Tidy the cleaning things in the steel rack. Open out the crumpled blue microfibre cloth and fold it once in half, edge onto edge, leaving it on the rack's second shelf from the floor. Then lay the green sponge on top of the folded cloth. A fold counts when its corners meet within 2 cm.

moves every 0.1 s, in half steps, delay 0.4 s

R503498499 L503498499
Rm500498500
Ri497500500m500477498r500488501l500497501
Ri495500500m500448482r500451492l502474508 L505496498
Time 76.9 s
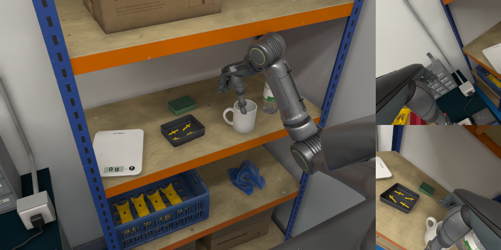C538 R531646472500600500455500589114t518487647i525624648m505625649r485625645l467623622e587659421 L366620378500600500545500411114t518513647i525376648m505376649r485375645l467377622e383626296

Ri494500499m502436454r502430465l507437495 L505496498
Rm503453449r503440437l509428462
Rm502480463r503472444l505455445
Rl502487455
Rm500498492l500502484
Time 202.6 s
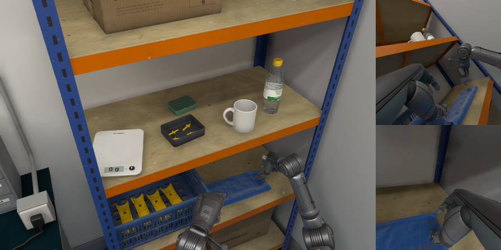C538 R576768507463592515526495596028t518524648i518588649m508552588r488548579l474547571e623788434 L524741439528570566472571436025t518474648i518414649m507448589r488452579l475454571e482802375

R440500488509454488500
R438500489508454490500
R438500489508454490500
R440500490508456490500
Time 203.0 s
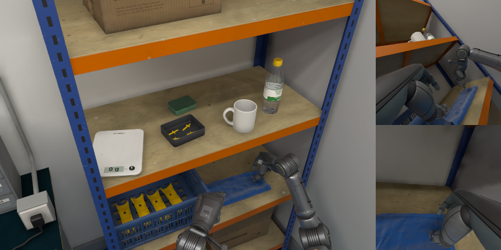C538 R567769505466594510502490599028t518524648i518588649m508552588r488548579l474547571e619789435 L524741439528570566472571436025t518474648i518414649m507448589r488452579l475454571e482802375

R440500488509456488500
R439502487509456488500
R438502489509456488500
R438502489507454488500
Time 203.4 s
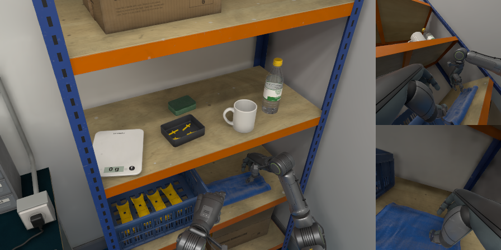C538 R556769503470595506474486596028t518524648i518588649m508552588r488548579l474547571e613788435 L524741439528570566472571436025t518474648i518414649m507448589r488452579l475454570e482802375

R440500490507454488500
R439500487508454490500
R439500487508456490500
R439502487509456488500
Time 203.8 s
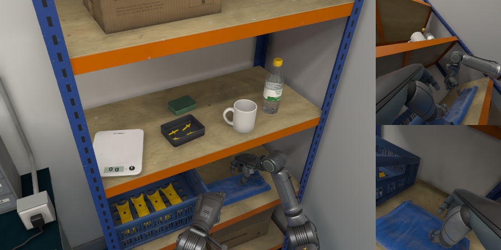C538 R546771501477597503448485584028t518524648i518588649m508552588r488548579l474547571e605787436 L524741439528570566472571436025t518474648i518414649m507448589r488452579l475454570e482802375

R438502489509456488500
R439502487509456488500
R439502487509456488500
R439502487509456488500
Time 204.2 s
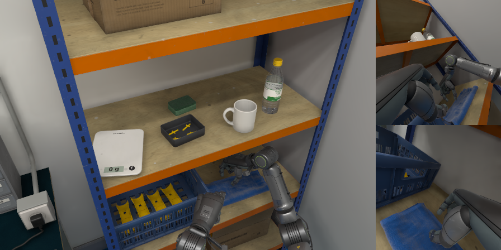C538 R536771499483598501426486566028t518524648i518588649m508552588r488548579l474547571e596783436 L524741439528570566472571436025t518474648i518414649m507448589r488452579l475454570e482802375

R440508488507458488500
R449516489504462489500
R461532491502472488500
R472544496501482487500
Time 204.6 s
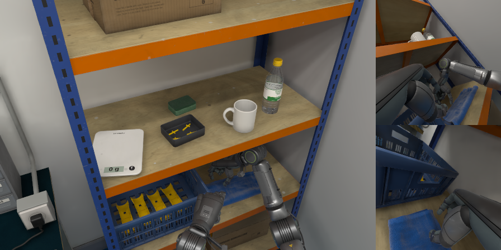C538 R525772498489599503410489543028t518524648i518588649m508552588r488548579l474547571e586777435 L524741439528570566472571436025t518474648i518414649m507448589r488452579l475454571e482802375

R484548498500490489500
R490538498498494493500
R494520498500498496500
hold
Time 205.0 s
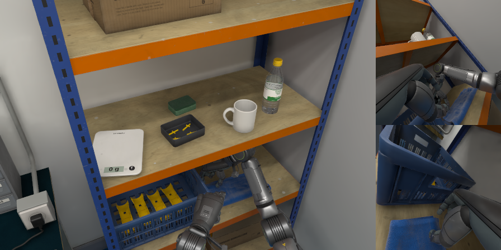C538 R518777496496600503403496525028t518524648i518588649m508552588r488548579l474547571e578774434 L524741439528570566472571436025t518474648i518414649m507448589r488452579l475454571e483802375

hold
R501498498
hold
hold
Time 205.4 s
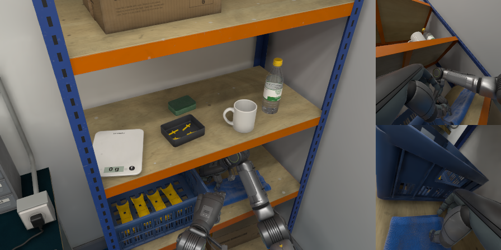C538 R517782496500600502403499523028t518524648i518588649m508552588r488548579l474547571e576775433 L524741439528570566472571436025t518474648i518414649m507448589r488452579l475454571e483802375

Rt501500500
Rt500503500i500496500
R503498497t500505500i500495500
Ri500495500
R506498496t500505500i500495500
R506498496t500504500i500495500
R506498496t500504500i500495500
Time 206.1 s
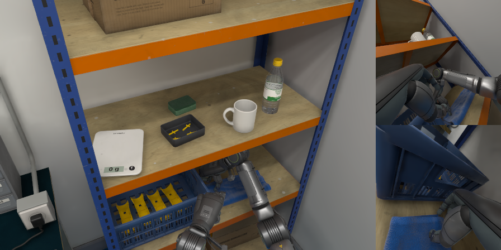C538 R517782496500600502403500523025t518526648i518585649m508552588r488548579l474547571e576775433 L524741439528570566472571436025t518474648i518414649m507448589r488452579l475454571e482802375

R505496498t500505500i500495500
R505496498t500505500i500495500
R506498496t500505500i500494500
R506498496t500505500i500494500
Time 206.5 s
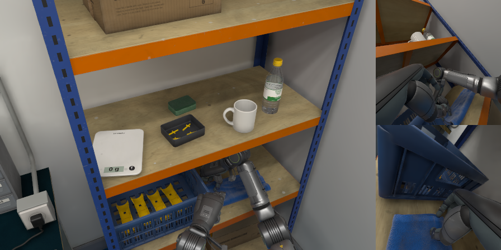C538 R518783496500600502403499523017t518531648i518579649m508552588r488548579l474547571e577776434 L524741439528570566472571436025t518474648i518414649m507448589r488452579l475454571e482802375

R506498496t500505500i500494500
R505498498t501505500i501494500
R505498498t500506500i501494500
R505498498t500506500i501493500
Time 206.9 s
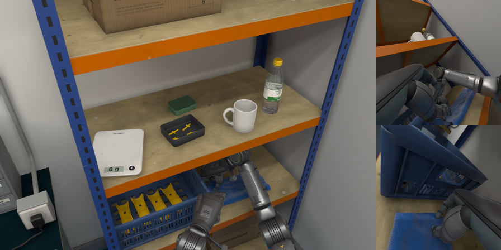C538 R519782496500600502403499523009t518536648i518573650m508552588r488548579l474547571e578777434 L524741439528570566472571436025t518474648i518414649m507448589r488452579l475454571e482802375

R506498496t500506500i501493500
Rt500506500i501493499
R506500496t500507499i501492498
R506498496t500507499
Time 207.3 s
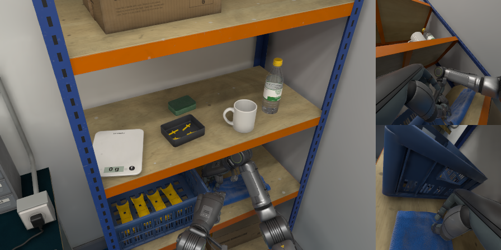C538 R520782496500600502403499523000t518542649i519567650m508552588r488548579l474547571e579777434 L524741439528570566472571436025t518474648i518414649m507448589r488452579l475454571e482802375

Rt500508499
Rt500508499i500499500
R501496498t501505499i501497499
R501490498501500503500t501509497i501492498m500500499r500500499l501500499
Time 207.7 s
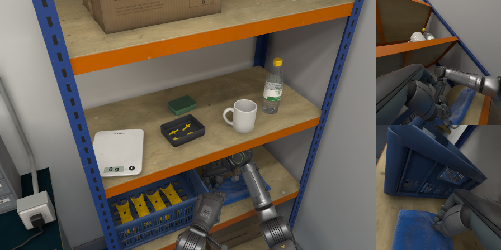C538 R521782495500600502403499523000t517546649i520561649m508552588r488548579l474547571e580778434 L524741439528570566472571436025t518474648i518414649m507448589r488452579l475454571e482802375

R501482498502500507500t502513496i502488496m500500496r500500496l501500497
R500474496502500511500t502515495i502487495
R500472494505500515500m500500496r500500496l501501497
R498472489506498517500m500500496r500500497l501501497
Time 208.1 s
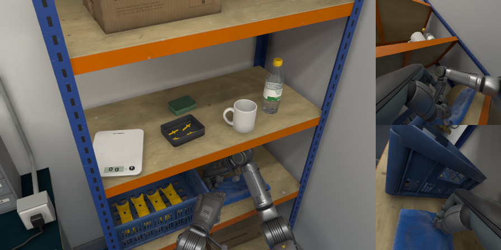C538 R521782495500600502403499523000t517548649i520560649m508552588r488548579l475547570e580778434 L524741439528570566472571436025t518474648i518414649m507448589r488452579l475454571e482802375

R496478488504498519500m500500496r500500497l501501497
R494484489504498519500m500500496r500501497l500500497
R495490492501500513500m500500496r500501497l500500497
R496494494502500507500t502507498i501495499r500501497l500501498
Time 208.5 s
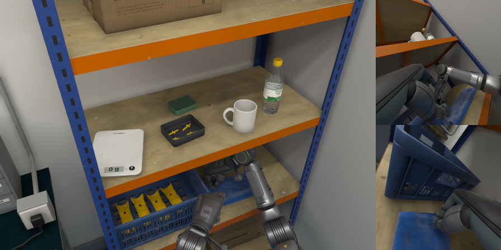C538 R521778495492600505403491523000t517549649i520561649m508552583r488548574l475547566e583779435 L524741439528570566472571436025t518474648i518414649m507448589r488452579l475454570e482802375

Rm500500501r500501500l500501500
Rt502506498i501496499m500500503r500500502l500500502
Rt501504498i500497499m500500505r500500504l500499504
Rt501503498i500497499m500500505r500499504l501499504
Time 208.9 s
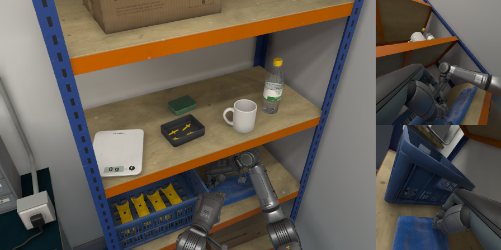C538 R520776493483598506404482522000t517549649i520561649m508552578r488549570l475548563e586782435 L524741439528570566472571436025t518474648i518414649m507448589r488452579l475454571e482802375

Rt501503499i500498500m500500504r500499503l501499503
Rt501504499m500500504r500499503l501499503
Rt502506498i501498499
Rm500500501r500500501l500500501
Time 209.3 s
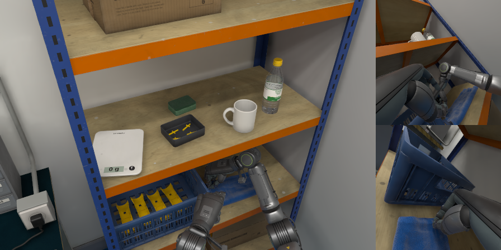C538 R520776493483598506404482522000t517547649i520561649m508552582r488549574l474547566e587782435 L524741439528570566472571436025t518474648i518414649m507448589r488452579l475454571e482802375

R501490498t501497500i500504501
R501484498t500483500i498518501m500500501r500500501l500500501
R501478498t500476500i497528501m500500502r500500502l500500502
R503478499500502500500t500479500i498523500
R504480501499504497500i499511499
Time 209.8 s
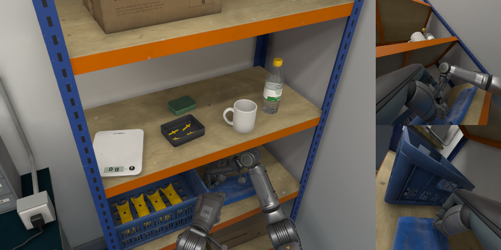C538 R520776493483598506404482522000t517548648i520562650m508552586r488548576l475546569e586782435 L524741439528570566472571436025t518474648i518414649m507448589r488452579l475454571e482802375

R507484505497508497500
R510488506498510495500i500499499
R513490509498512495500
R513490509498512495500t500501500
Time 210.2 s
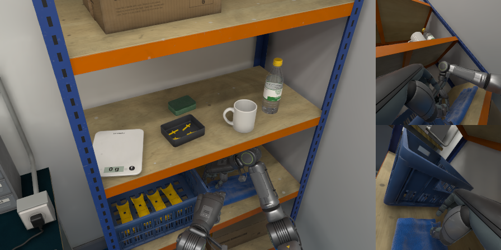C538 R520773493483598506404482522027t517525648i518588651m508552588r489548578l474546571e586779435 L524741439528570566472571436025t518474648i518414649m507448589r488452579l475454571e482802375

R513490509496512494500i500499500
R512492509496512494500
R512492507498510495500
hold
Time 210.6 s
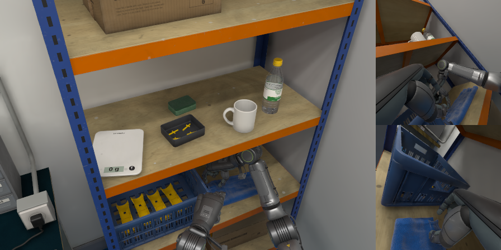C538 R522771495486599505405485528029t517523648i518588649m508552588r489548578l474547571e586777435 L524741439528570566472571436025t518474648i518414649m507448589r488452579l475454571e482802375

R504496501
hold
hold
hold
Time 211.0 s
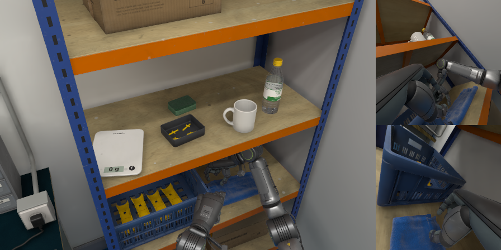C538 R524770497490599504407489535028t517524648i518587649m508552588r489548578l474547571e586775435 L524741439528570566472571436025t518474648i518414649m507448589r488452579l475454571e482802375

R499500502498510499500t501503500i500497500
R499502504496520500500t500502500
R499506508493530502500t501506499i501493499m500500499r500500499l500500499
R498508512492536503500t500502500i500498500m499500501r499500500l501500500
R498508512492538503500t500503499i500496499m499500500
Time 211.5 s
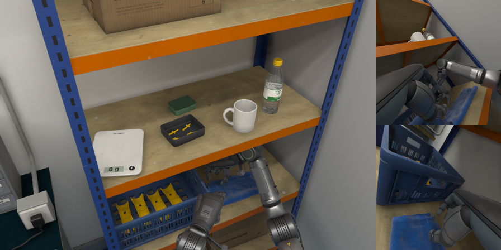C538 R525770497490599504408489537027t518524648i518587649m508552588r489548578l474547571e585774435 L524741439528570566472571436025t518474648i518414649m507448589r488452579l475454571e482802375

R498508512492540503500t499500500i499501500m500500501r500500501
R498506512493538502500
R499508513493536502500t500499501
R498508510495534502500
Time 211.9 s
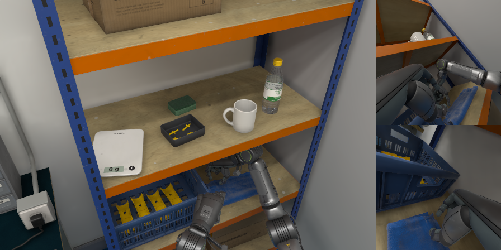C538 R524772499489599501417490555021t518528648i518582649m507552588r488548578l475547571e585777435 L524741439528570566472571436025t518474648i518414649m507448589r488452579l475454571e482802375

R498512510495532502500
R499524508494526500500
R500538506494520498500
R499540502494514498500
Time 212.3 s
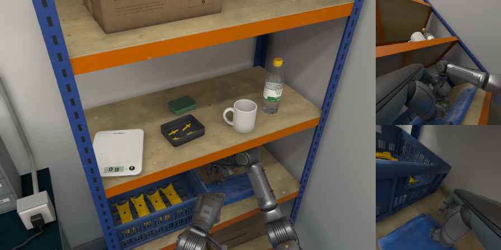C538 R524774501488599499431492572022t518528648i518583649m508552588r488548579l475546571e584780435 L524741439528570566472571436025t518474648i518414649m507448589r488452579l475454571e482802375

R499536502
R500520500
hold
hold
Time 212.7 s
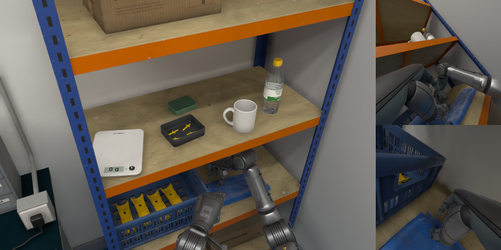C538 R524779503487599497442495581022t518528648i518583649m508552588r488548579l475546571e583784435 L524741439528570566472571436025t518474648i518414649m507448589r488452579l475454571e482802375

hold
Rt500500499
hold
R500498500498504499500t500498499i500503500
R499500502493508497500t500497500
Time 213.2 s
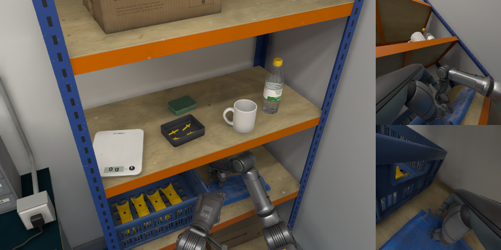C538 R524782503488599496443496582022t518528648i518583649m508552588r488548579l475546571e583786434 L524741439528570566472571436025t518474648i518414649m507448589r488452579l475454571e482802375

R499500504489510496500
R499500504490512494500
R499500502491510495500t500498500
hold
R500498500
Rt500499501
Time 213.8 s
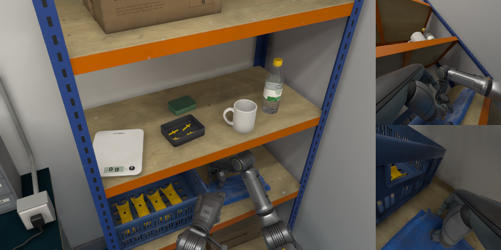C538 R524783504489599492447501584025t518526648i518586649m508552588r488548579l475546571e580783434 L524741439528570566472571436025t518474648i518414649m507448589r488452579l475454571e482802375

hold
Rt500500501
Rt500503500i500497500
R501496496502500501500t500506500i500496500
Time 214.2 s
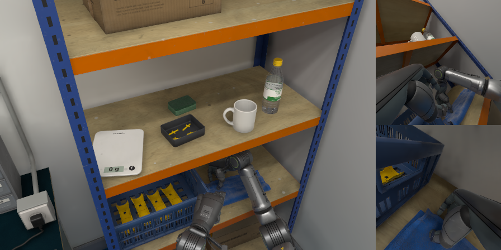C538 R524783504491599490450504586027t518525648i518586649m508552588r488548579l475546571e579782434 L524741439528570566472571436025t518474648i518414649m507448589r488452579l475454571e483802375

R502496494503500503500i500496500
R503496493507502505500t500506500i500496500
R504496491507502505500t500505500i500496500
R504496491507502505500t500505500i500496500
R504498491506500502500t500506500i500496500
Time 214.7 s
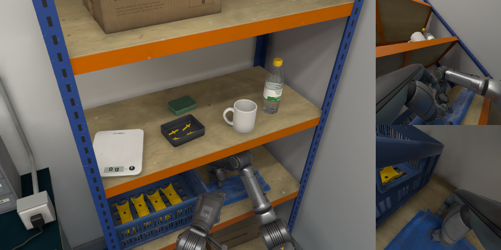C538 R524783504490599490450503586021t518529648i518583649m508552588r488548579l475546571e580782434 L524741439528570566472571436025t518474648i518414649m507448589r488452579l475454571e482802375

R503498493504500501500t500505500i500495500
R503498493t500506499i500495500
R502498494t500506499i500495500
R502498494t500505500i500495500
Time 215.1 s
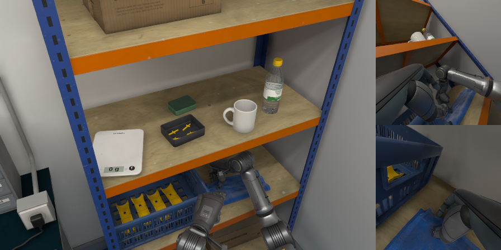C538 R525782503487599494451499587013t518534648i518578649m508552588r488548579l475546571e582787434 L524741439528570566472571436025t518474648i518414649m507448589r488452579l475454571e482802375

R502498494t500504500i501495500
R503498493t500504500i501495500
R503498493t500505500i501495500
R503498493i500495500
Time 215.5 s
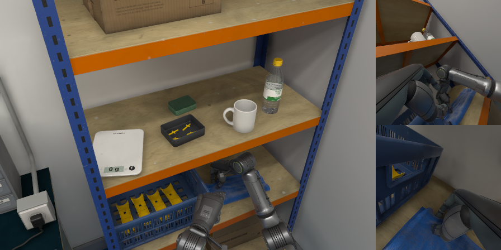C538 R525782502487599495451498587004t518541648i518572649m508552588r488548579l475546571e583788434 L524741439528570566472571436025t518474648i518414649m507448589r488452579l475454571e482802375

R503498493t500505500i500494500
R503498493t500506500i501493500
R503498493i501492498
Rt500508499i501495499
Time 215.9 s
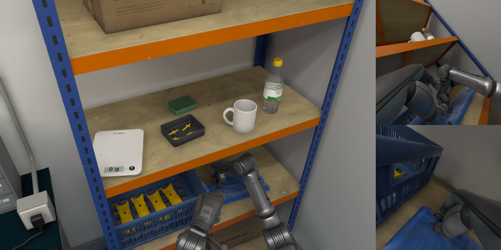C538 R526783501487599495451498587000t518545648i519568650m508552588r488548579l475546571e583788434 L524741439528570566472571436025t518474648i518414649m507448589r488452579l475454571e482802375

Rt500509498i501491498
R501494498t500513496i502487496m500500497r500500497l500500498
R501488498500498500500t501516494i503482494m500500496r500500496l500500497
R499480497501496503500l501500497
